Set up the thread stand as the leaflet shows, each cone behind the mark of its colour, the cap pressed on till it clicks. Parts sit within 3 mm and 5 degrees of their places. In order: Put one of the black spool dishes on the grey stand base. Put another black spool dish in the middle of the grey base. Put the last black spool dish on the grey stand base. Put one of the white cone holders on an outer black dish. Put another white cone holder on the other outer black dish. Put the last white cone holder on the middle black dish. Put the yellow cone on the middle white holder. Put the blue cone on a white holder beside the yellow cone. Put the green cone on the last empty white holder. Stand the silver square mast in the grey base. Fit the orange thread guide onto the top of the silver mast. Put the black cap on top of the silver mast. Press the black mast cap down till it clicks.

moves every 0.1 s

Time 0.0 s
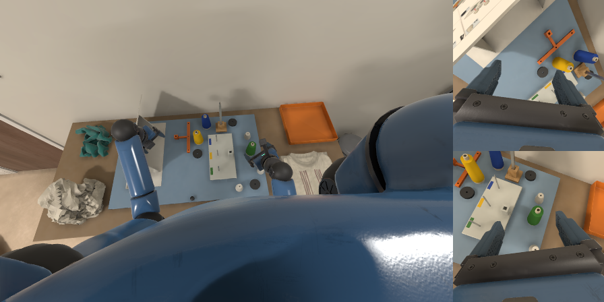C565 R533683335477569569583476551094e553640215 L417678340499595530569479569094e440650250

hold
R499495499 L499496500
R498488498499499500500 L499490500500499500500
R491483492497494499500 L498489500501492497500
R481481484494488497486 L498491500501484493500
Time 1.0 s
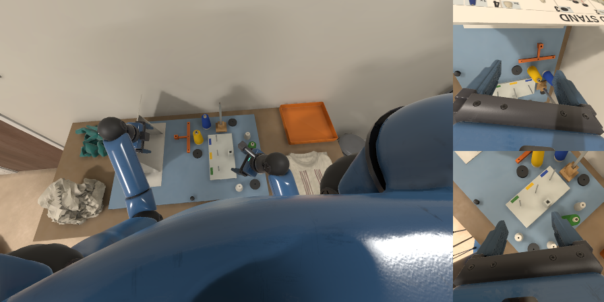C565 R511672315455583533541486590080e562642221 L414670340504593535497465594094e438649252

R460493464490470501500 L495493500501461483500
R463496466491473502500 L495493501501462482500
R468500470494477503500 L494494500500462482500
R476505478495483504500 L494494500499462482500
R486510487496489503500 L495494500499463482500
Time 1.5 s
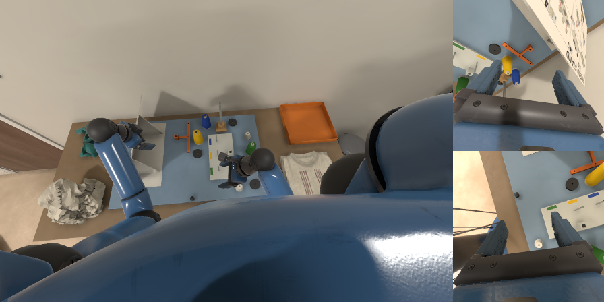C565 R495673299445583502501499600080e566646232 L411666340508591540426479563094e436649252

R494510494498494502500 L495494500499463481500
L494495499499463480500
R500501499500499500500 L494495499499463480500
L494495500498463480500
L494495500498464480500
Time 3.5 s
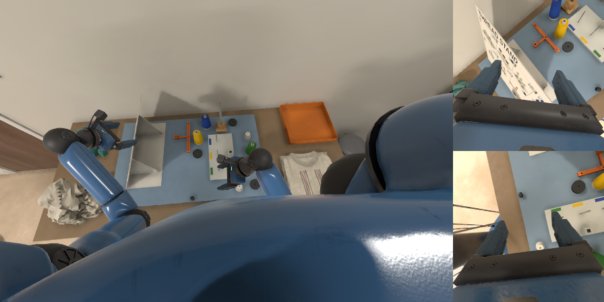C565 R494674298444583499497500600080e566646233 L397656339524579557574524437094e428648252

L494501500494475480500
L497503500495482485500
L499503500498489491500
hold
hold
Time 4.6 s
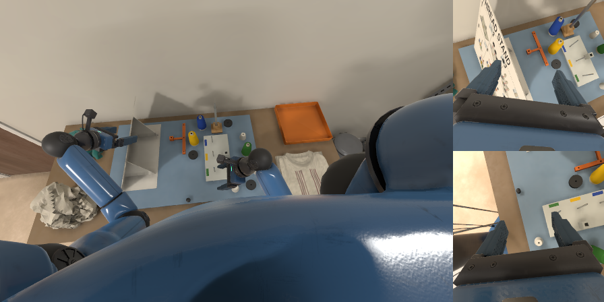C565 R495674299445583499497500600080e569646234 L396658340526576560592500460094e431648252

L507497502499500501500 B500454479
B500451477
L504499501 B499452477
B499457480
B499466483
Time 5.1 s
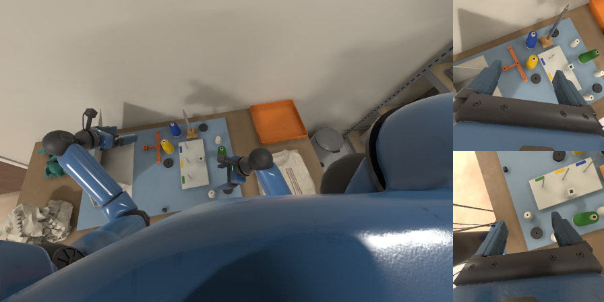C566 R493674298444583498497500600080e565646233 L395657340525577559592501461094e426648252

B499475487
B500490495
hold
hold
hold
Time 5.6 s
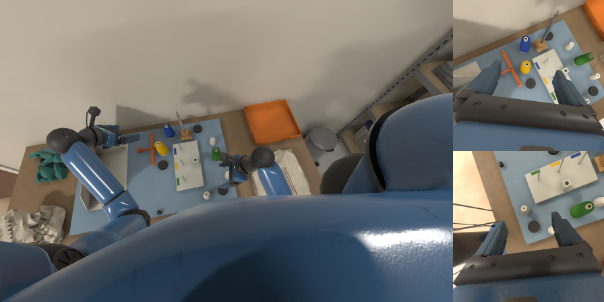C565 R496675301444583498497500600080e566647234 L398658342525577559592500460094e430648254

hold
hold
hold
hold
hold
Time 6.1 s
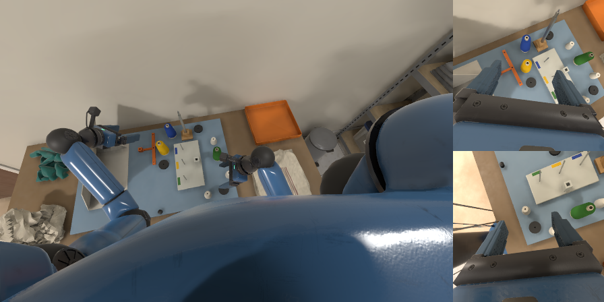C565 R497674302444583499497500600080e567647236 L398657343525577559592500460094e431648256

hold
hold
R501503501 L499504500
R501508501e509506501 L500508500e498508496
R502515502e509514502 L502514501e498515497
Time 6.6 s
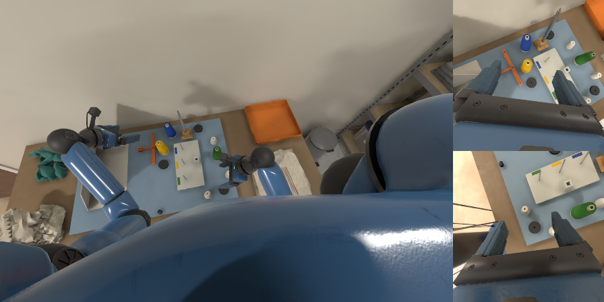C565 R497675302444583499497500600080e568647236 L398658343525577559592500461094e432649256

R503520503e509519502 L502519502e498520497
R503524503e509519501 L502523503e498521496
R502527503e509519500 L501527503e499521495
R501526502e509518501 L500526502e499521495
R501521501e509519501 L500521501e498520497
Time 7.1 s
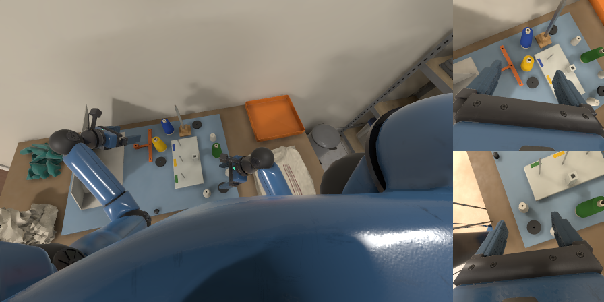C565 R497676301444583499497500600080e568646235 L398660343525577559592500460094e432648255

R502520501e509519502 L501520501e498520497
R502521502e508519502 L501521501e498520497
R502522502e508519502 L501522502e498520497
R502521502e508519502 L501520502e498520497
R502521502e508519502 L501520502e498520497
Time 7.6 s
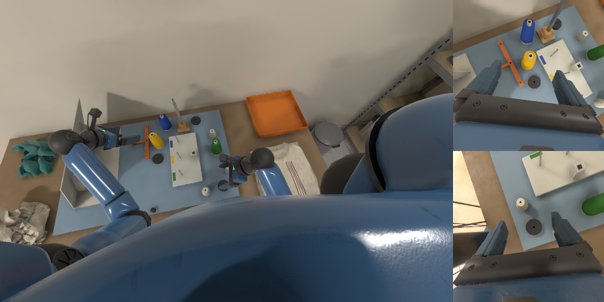C565 R497676301444583499497500600080e568647235 L398659342525577559592500461094e432649255

R501521502e508519502 L501521501e498520497
R501521502e508519502 L501521501e498520497
R502520502e508519502 L501520502e498520497
R502521502e508519502 L501520502e498520497
R502521502e508519501 L501521502e498520497
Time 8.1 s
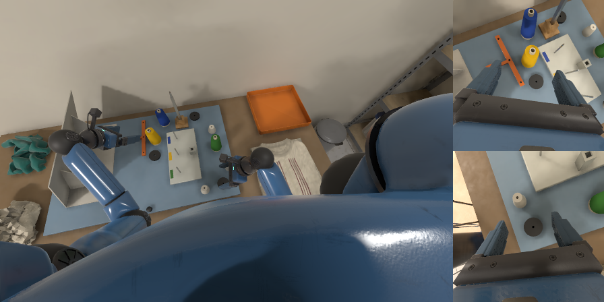C565 R497676301444583499497500600080e568645235 L398659342525577559592500461094e432648255

R502522502e508519502 L500522501e498520497
R501520502e507519502 L500520501e498520497
R501516502e507519503 L501516501e497519499
R502510502e507515503 L501510502e497515499
R502505502e507507502 L501505502
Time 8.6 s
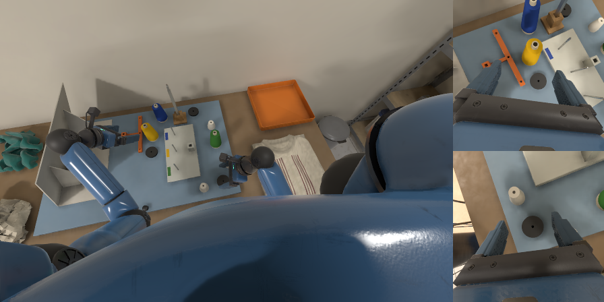C565 R497674301444583499497500600080e568646235 L398657342525577559592500461094e431648255

hold
hold
hold
R501503502 L501502501
R501508502 L502502499
R502514503 L504503497
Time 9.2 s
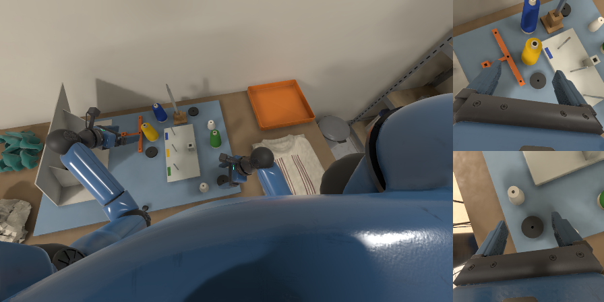C565 R496675301444583499497500600080e568647235 L398658342525577559592500460094e432649255

R502521503 L508511497500503500500
R501527503 L512521497499506501500
R500530502 L516529497498510501500
R500529502 L518532496498513501486
R500522502 L518533496498513501500
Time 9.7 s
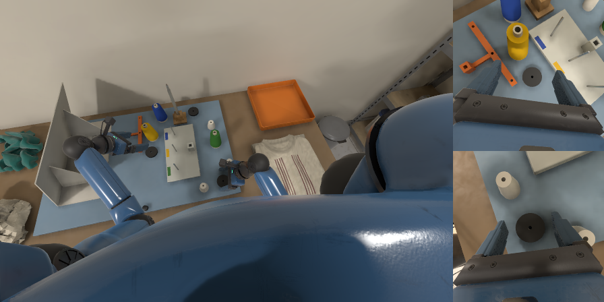C565 R496690302444583498497500600080e568646234 L406670339534578552584500446093e435650252

R501514502500500500472 L517531497498512501500
R501509502 L512525498498510501500
R501506502 L508518498499507501500
L504510500
hold
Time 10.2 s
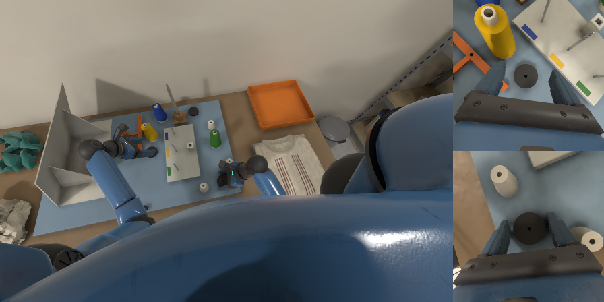C565 R496693302444583499497500600062e569646234 L411680338539580546576500435080e437650250

L501502501499500500500
hold
hold
R502502501499500500495
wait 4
L501502502
L501503502
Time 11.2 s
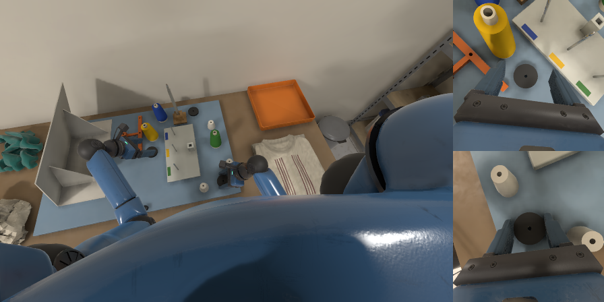C565 R496693302444583498497500600056e569646234 L411680338539580546576500435080e437650251

R501502502
hold
hold
R501492502
R498481503
R486474506500498500500
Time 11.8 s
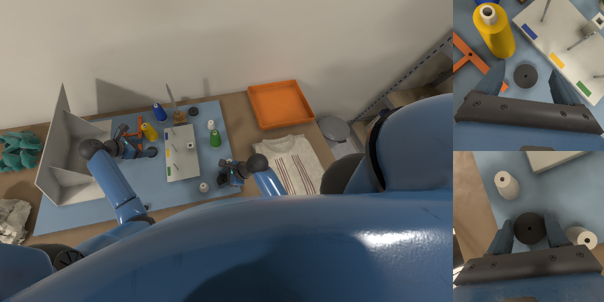C565 R495688302444583498497500600056e568646235 L411680338539580546576500435080e437650251

R473471508500497500500
R462474511500496500500
R455479513500494501500
R452481513500494501500
R452481514500494500500
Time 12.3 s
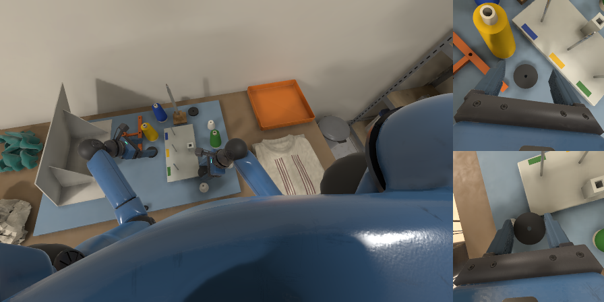C565 R474674307444583494489500599056e559652257 L411680338539580546576500435080e437650251

R452482514500494500500
R452483513499494501500
R455486512500495501500
R461491511500496500500
R474501508500497500500
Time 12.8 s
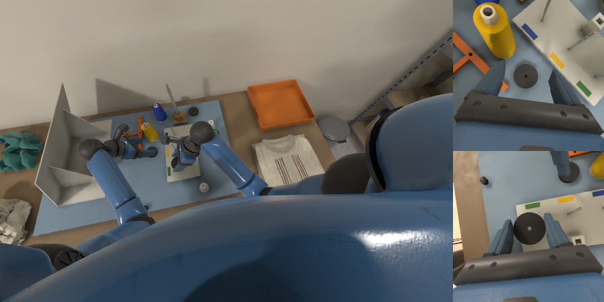C565 R448666313446583488478500598056e538651276 L411680338539580546576500435080e437650251

R486509505500498501500
R495509503
hold
R502502502
hold
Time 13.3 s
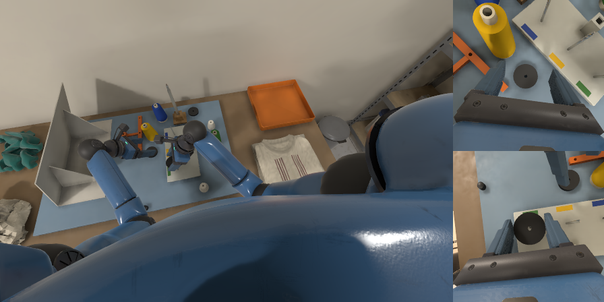C565 R444668314445583487477500597056e536650277 L411680338539580546576500435080e436650251

hold
hold
R502502502
R502503503
hold
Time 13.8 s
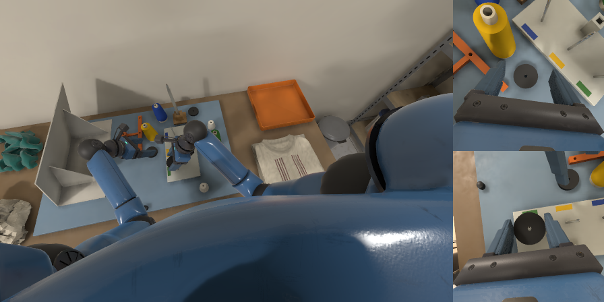C565 R444668314445583487477500597056e536650277 L411680338539580546576500435080e437650251

hold
hold
R499501500
R498501499
R499503500
R500505501
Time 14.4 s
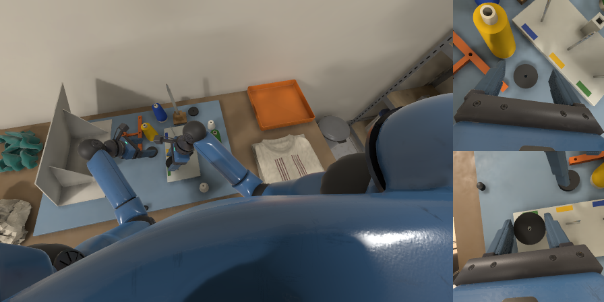C565 R443669314445583487477500597056e536650277 L411680338539580546576500435080e437650251

R501507501
R501509501
R501511501
R501514501
R501520502
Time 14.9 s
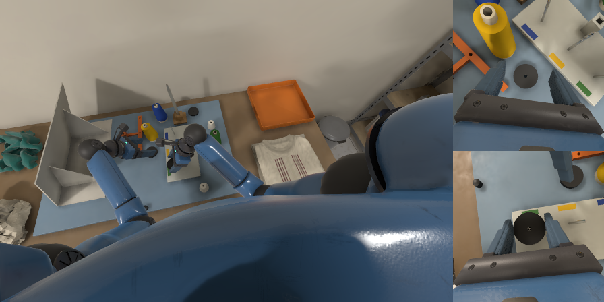C565 R443674313445583487477500597056e537651276 L411680338539580546576500435080e437650251

R501524502
R501526502
R501527501
R501522501
R501515501
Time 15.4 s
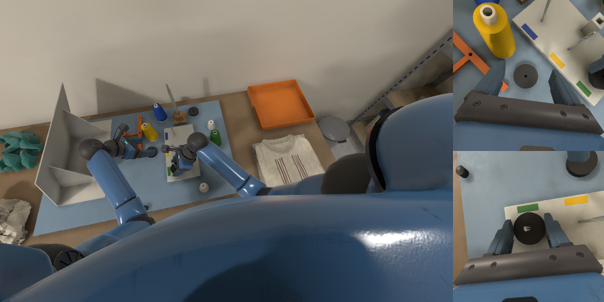C565 R443686313445583487477500597056e540651274 L411680338539580546576500435080e437650251

R501510501
R501507501
hold
R500502502
hold
hold
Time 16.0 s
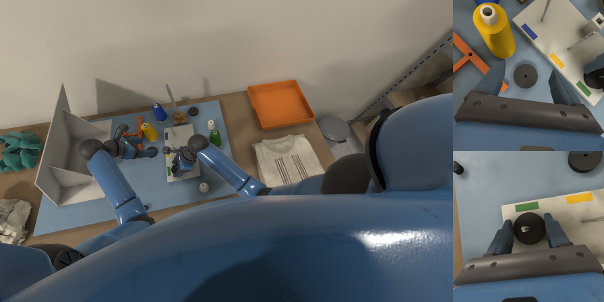C565 R443689314445583487477500597056e540651274 L411680338539580546576500435080e437650251

R501502501500500499515
hold
hold
hold
hold
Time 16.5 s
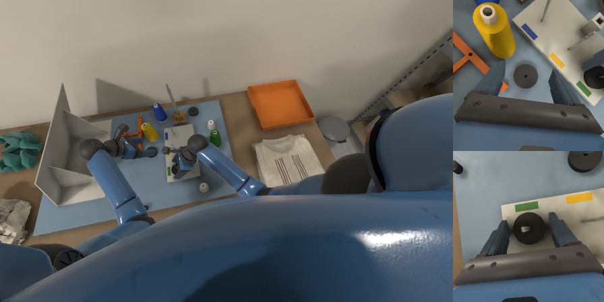C565 R443689313446583487477500597071e540651274 L411680338539580546576500435080e437650251

hold
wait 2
R504494503499500501500 L501507502
R508485506499501502500 L502514503
R513477514500503502500 L502521503
R516474522500505501509 L502524503
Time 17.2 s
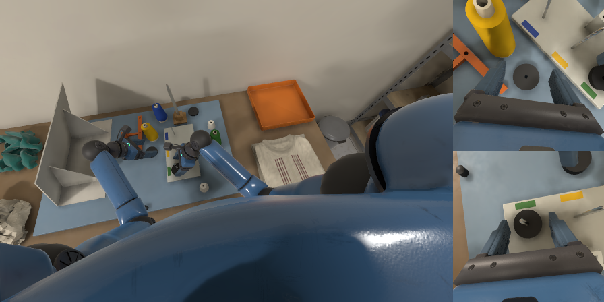C565 R447683316444582488479500598071e541652274 L411686338539580546576500435080e437651250

R514478534499506502500 L502521503
R511484544499507502500 L502515502500499500472
R507492551500508502500 L501509502
R505498552500508502500 L500505502
R504501553500508503500
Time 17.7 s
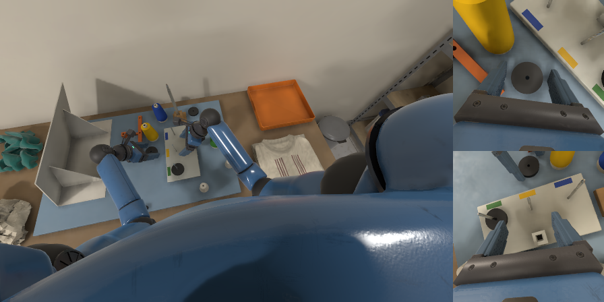C565 R452675339440580495492500600080e537649284 L412692339539580546576500436068e438651250

R504501553500509503500
R504502553500509502500
R503502553500509502500
R503501553500509503500 L501502501500500500495
R504501553501509503500
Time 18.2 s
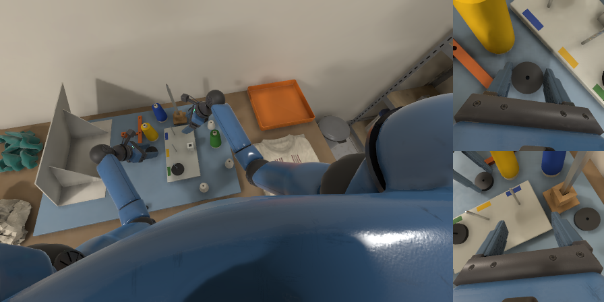C565 R453674365436577504507501600080e532644299 L411692339539580546577500436056e438651250

R504502553501508502500
R504504552501508502500
R504506550501507502500
R503510545500506502500
R502513532500505501500
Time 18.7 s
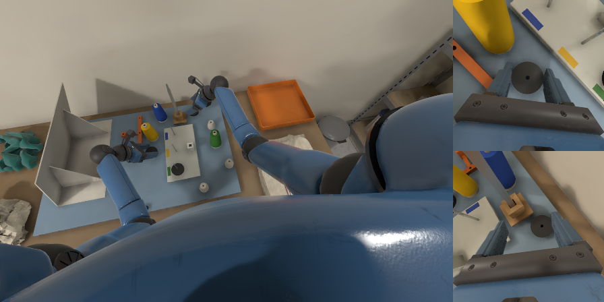C565 R455676395434573514522501598080e529633316 L412692339539580546577500436056e438651249

R501515518501503500500
R501511508501502500500
hold
R500503501500500500500
hold
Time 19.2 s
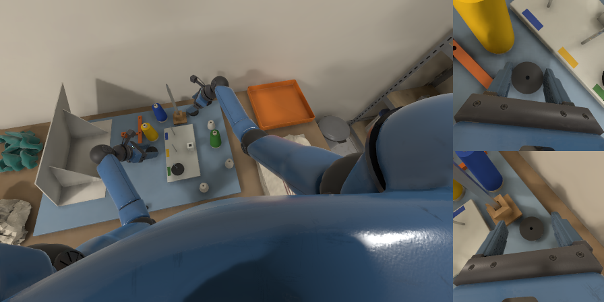C565 R455680400434573517525500597080e528630319 L412692339539580546577500436056e438651249

hold
hold
hold
R500503502
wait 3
L501492502
L503480502
